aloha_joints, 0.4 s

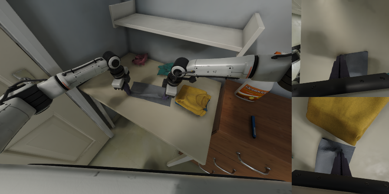R joints 93 25 -112 88 -94 61 -17, 535 -96 823, 17 8 -98, -98 15 -16, 2. L joints 66 30 -70 80 68 -82 127, 566 139 824, 14 -14 -98, 98 -15 16, 2. Torso joints 348. Base. Head 3 52. Camera 146 4 1310, 62 3 -78, 5 -100 0
[1.159, 0.515, -1.226, 1.392, 1.190, -1.436, 2.213, 0.01, 1.622, 0.439, -1.946, 1.535, -1.638, 1.066, -0.298, 0.02, 0.348, 0.000, 0.000, 0.000, 0.053, 0.899]

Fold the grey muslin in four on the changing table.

[1.177, 0.471, -1.229, 1.309, 1.220, -1.477, 2.178, 0.15, 1.607, 0.420, -1.930, 1.474, -1.572, 1.099, -0.360, 0.15, 0.348, 0.000, 0.000, 0.000, 0.054, 0.898]
